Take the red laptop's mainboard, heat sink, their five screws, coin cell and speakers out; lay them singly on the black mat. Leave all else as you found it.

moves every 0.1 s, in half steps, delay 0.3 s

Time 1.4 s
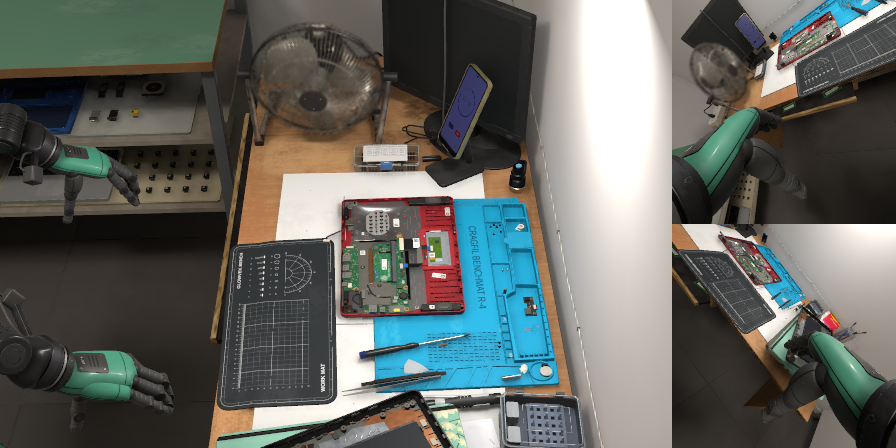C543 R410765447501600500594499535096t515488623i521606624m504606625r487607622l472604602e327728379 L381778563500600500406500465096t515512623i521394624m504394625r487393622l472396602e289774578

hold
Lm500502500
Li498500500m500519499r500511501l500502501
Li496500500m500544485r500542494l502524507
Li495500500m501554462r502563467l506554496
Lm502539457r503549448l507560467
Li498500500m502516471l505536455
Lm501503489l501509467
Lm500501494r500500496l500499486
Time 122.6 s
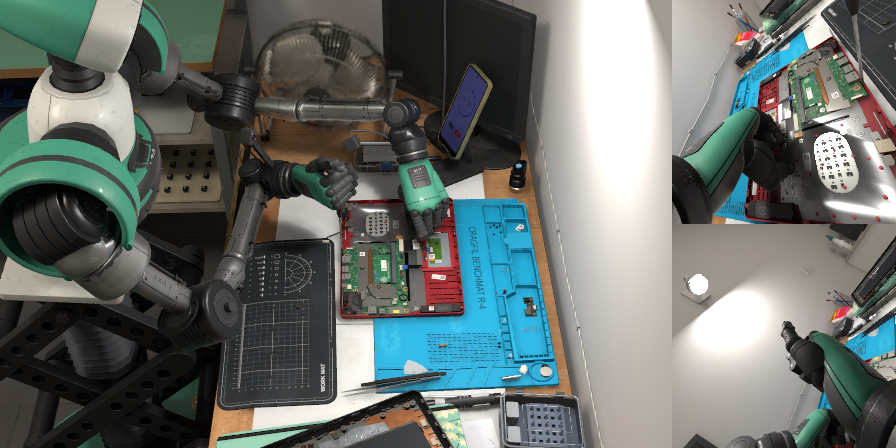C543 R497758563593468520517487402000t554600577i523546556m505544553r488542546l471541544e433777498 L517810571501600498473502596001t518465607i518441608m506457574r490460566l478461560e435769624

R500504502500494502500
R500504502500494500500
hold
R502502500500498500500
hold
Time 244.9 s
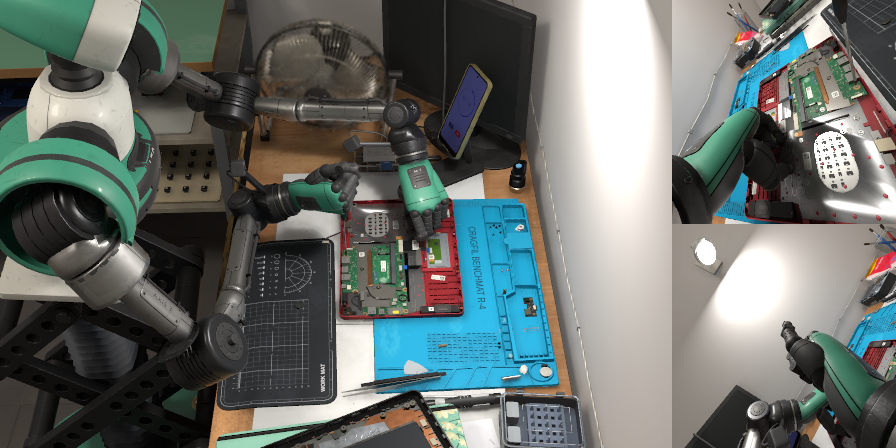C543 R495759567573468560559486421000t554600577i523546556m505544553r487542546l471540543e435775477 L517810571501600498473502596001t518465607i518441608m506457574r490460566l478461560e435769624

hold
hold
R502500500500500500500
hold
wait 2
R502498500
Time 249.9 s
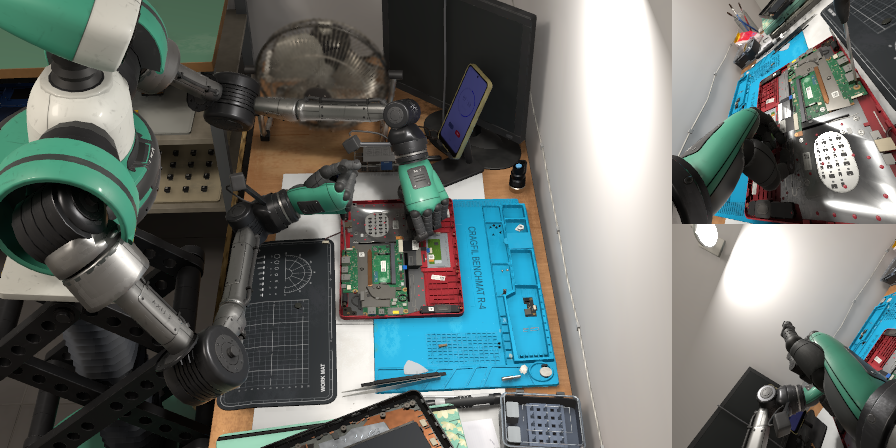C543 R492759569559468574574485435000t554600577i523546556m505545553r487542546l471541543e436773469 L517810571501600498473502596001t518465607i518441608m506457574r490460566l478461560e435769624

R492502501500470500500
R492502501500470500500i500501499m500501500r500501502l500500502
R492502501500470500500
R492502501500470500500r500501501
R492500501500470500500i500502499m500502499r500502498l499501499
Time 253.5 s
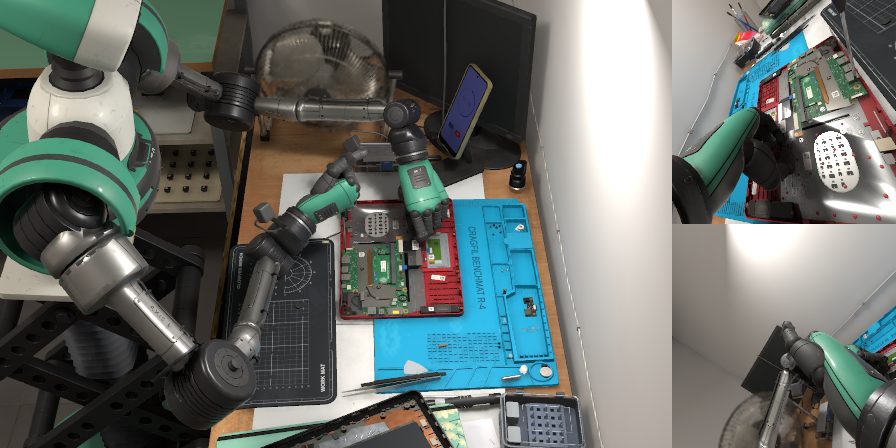C543 R486757570511468594598486484000t554600577i523546556m505544553r488542547l471540544e441760452 L517810571501600498473502596001t518465607i518441607m506457574r490460566l478461560e435769624

Li499499502
hold
R502500500
hold
hold
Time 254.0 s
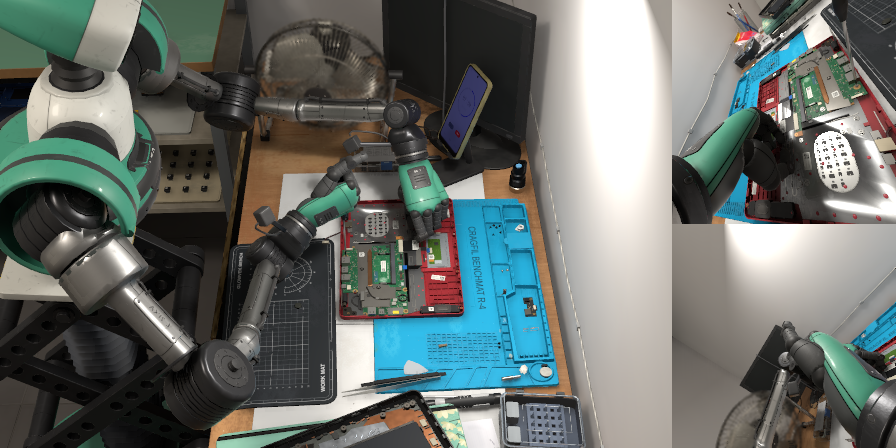C543 R486759570511468594598486484000t554600577i523546556m505544553r488542547l471540544e441760452 L517810571501600498473502596001t518465607i518441608m506457574r490460566l478461560e435769624

hold
R500502500
hold
R502504500
R502502500
hold
Ri500501500m500501500r500501502l500500502
Ri500501499m500501499r500501500l500501501
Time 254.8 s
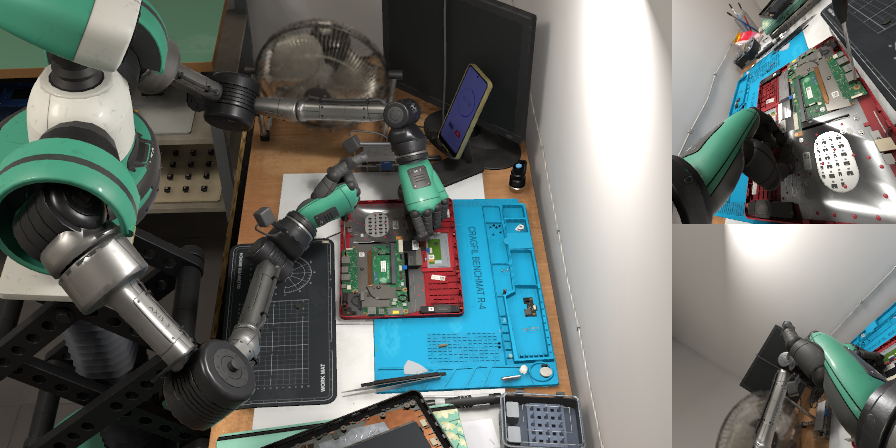C543 R486759570511468594598486484000t554600577i523546556m505544553r488542547l471540544e441760452 L517810571501600498473502596001t518465607i518441608m506457574r490460566l478461560e435769624

Rm500502499r500502499l500501499
hold
hold
hold
hold
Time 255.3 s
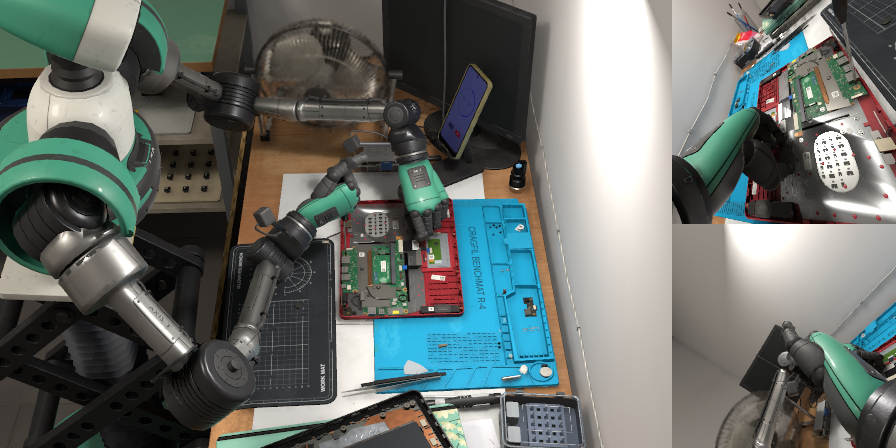C543 R486759570511468594598486484000t554600577i522546556m505544553r488542547l471540544e441760452 L517810571501600498473502596001t518465607i518441608m506457574r490460566l478461560e435769624

hold
hold
R502500500
R502498500
hold
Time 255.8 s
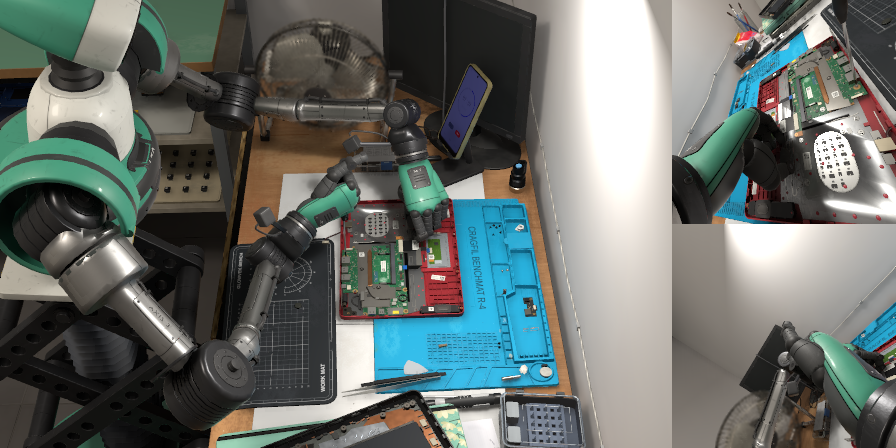C543 R486759570511468594598486484000t554600577i522546556m505544553r488542547l471540544e441760452 L517810571501600498473502596001t518465607i518441608m506457574r490460566l478461560e435769624

hold
R500498500
R500496502
R502496502
R502496500
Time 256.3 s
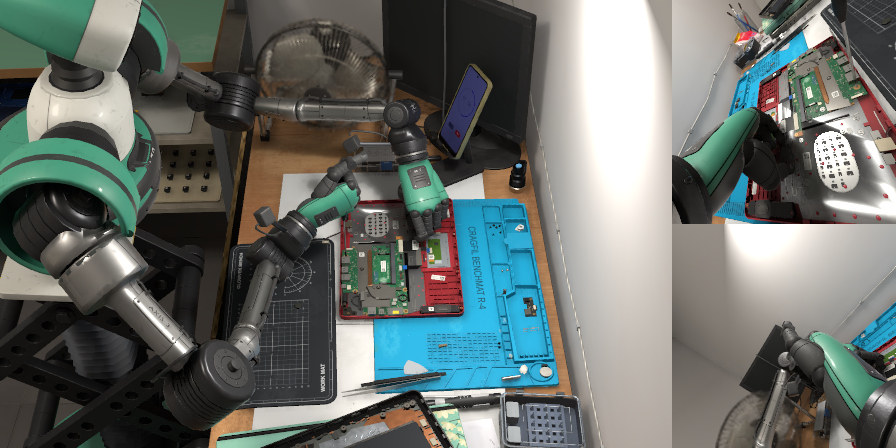C543 R486759570511468594598486484000t554600577i522546556m505544553r488542547l471540544e441760452 L517810571501600498473502596001t518465607i518441608m506457574r490460566l478461560e435769624

R502496500
R500494500
R500492500
hold
R502498500500502498500
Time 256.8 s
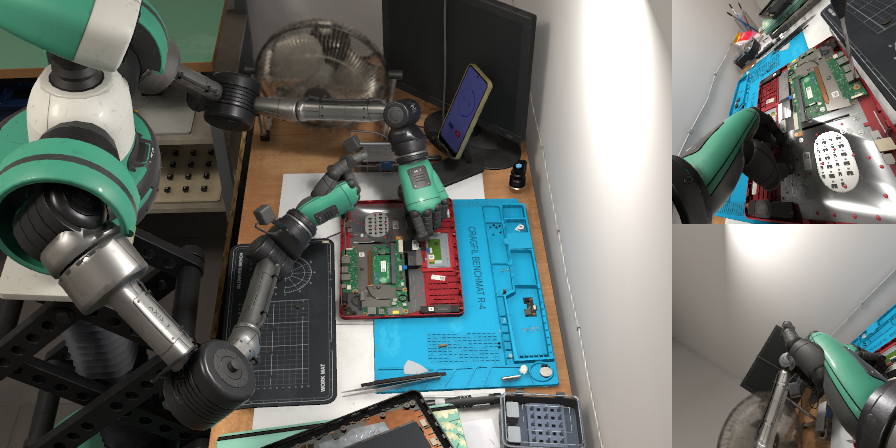C543 R486758570511468594598486484000t554600577i522546556m505544553r488542547l471540544e441760452 L517810571501600498473502596001t518465607i518441608m506457574r490460566l478461560e435769624

hold
R502500500500500500500
hold
hold
R500498500500496500500
R498494500500490500500
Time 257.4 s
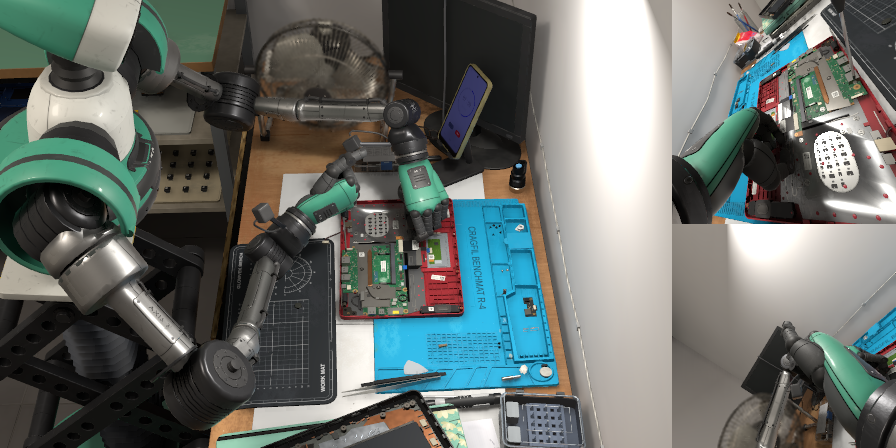C543 R486757570511468594598486484000t554600577i522546556m505544553r488542547l471540544e441760452 L517810571501600498473502596001t518465607i518441608m506457574r490460566l478461560e435769624

R496488498500482500500
R494482499498476500500
R492478499498470500500
R492476499498468500500m500501500r500501502l500500502e522454482
R492476497500466500500
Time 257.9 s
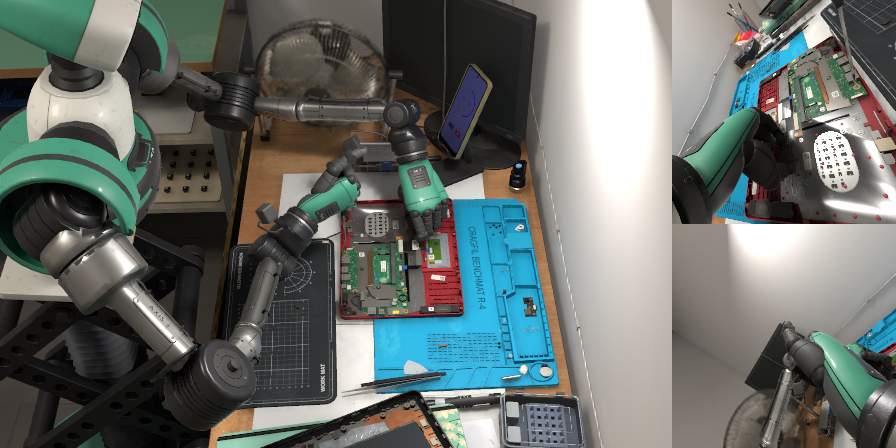C543 R485755570503467595599486492000t554600577i522546556m505544553r488542547l471540544e442757449 L517810571501600498473502596001t518465607i518441608m506457574r490460566l478461560e435769624

R490480497498468500500r500501501
R483488494498470496500m500501500r500501501l500500501
R477492488497474494500m500502499r499502497l499502497
R468500483497480490500m500501500r500501501l500500501
R462506480497482486500r500501501l500500501
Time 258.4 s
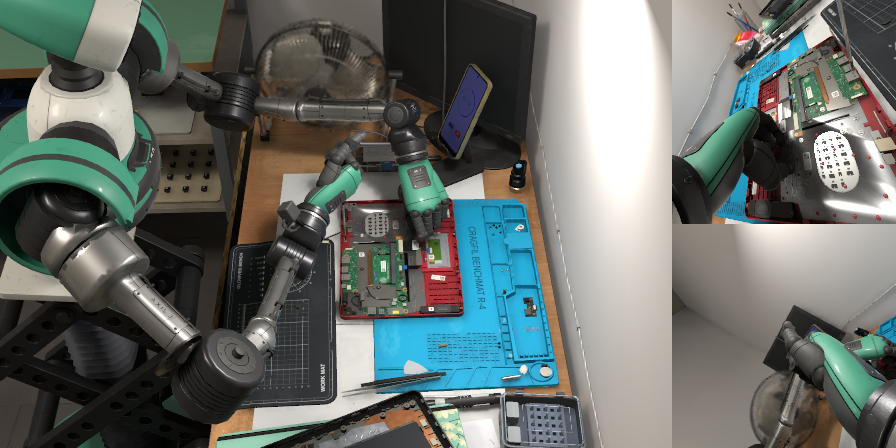C543 R481749569477468592597486519000t554600577i522546556m505544553r488542549l471540546e447746445 L517810571501600498473502596001t518465607i518441608m506457574r490460566l478461560e435769624

R460512478498484484500m500502499r500501498l500501499
R460512478498484484500m500501500r500501501l500500501
R459512476499484486500r500501501l500501501
R457510476499484486500r500501500
R458510478497484486500r500501500l500501501
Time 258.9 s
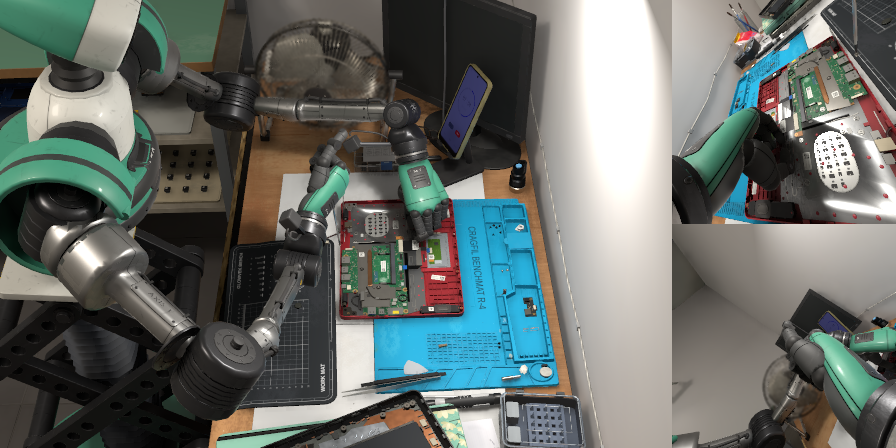C543 R471751564459474587591477536000t554600577i522546556m505544554r488542548l471540545e447740441 L517810571501600498473502596001t518465607i518441608m506457574r490460566l478461560e435769624

R458510478496484484500i501502499m500503498r499502496l499501496
R460510478498484484500
R460512478498484484500e501480492
R460512478499484486500r500502499e501478492
R460510480496484484500
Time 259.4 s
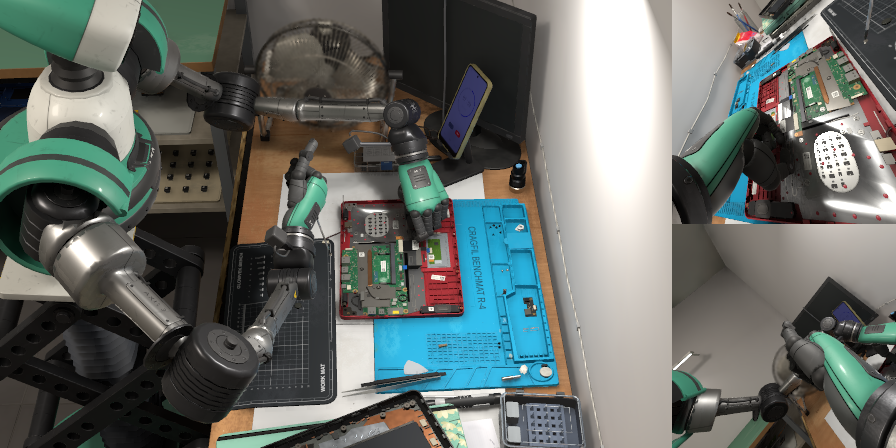C543 R459754558445482581581467548000t554600577i523546556m505545553r488542547l471540544e445736437 L517810571501600498473502596001t518465607i518441608m506457574r490460566l478461560e435769624

R462510482499486486500
R466514483499488486500
R473518489499492488500
R481520494499494488500
R486524497499496490500
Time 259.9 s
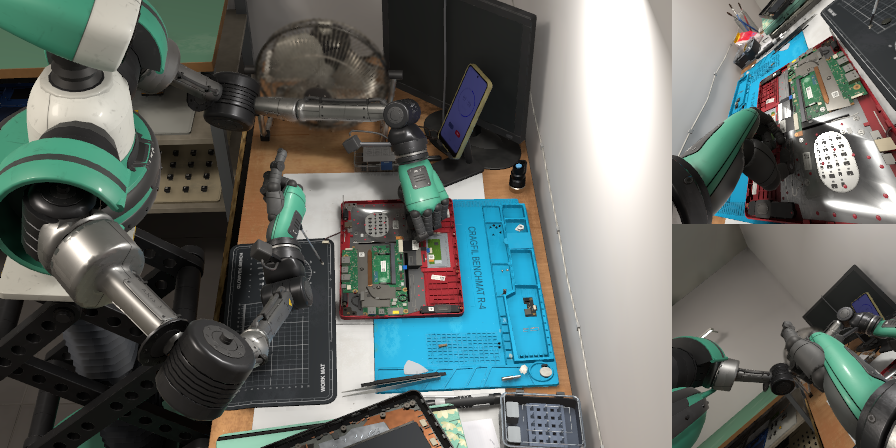C543 R448757553433491574570458558000t554600577i523546556m505545553r488542546l471540544e444732435 L517810571501600498473502596001t518465607i518441608m506457574r490460566l478461560e435769624

R488526499501498492500
R488526501501500492500
R490526501501500492500
R490524501499500490500
R490524499499500490500
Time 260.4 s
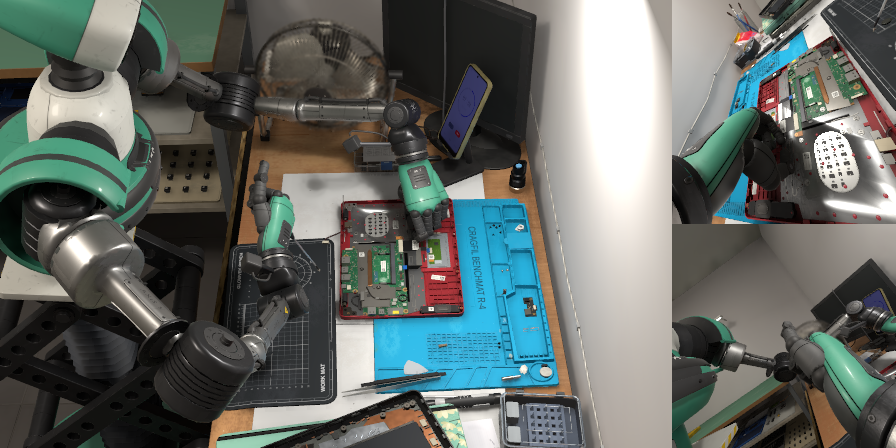C543 R443763551430497572564452560000t554600577i523546556m505545553r488542546l471540544e445734436 L517810571501600498473502596001t518465607i518441608m506457574r490460566l478461560e435769624

R490524499499500492500
R492522499499500492500
R494516501499500494500
R496510500500500496500
R498506500
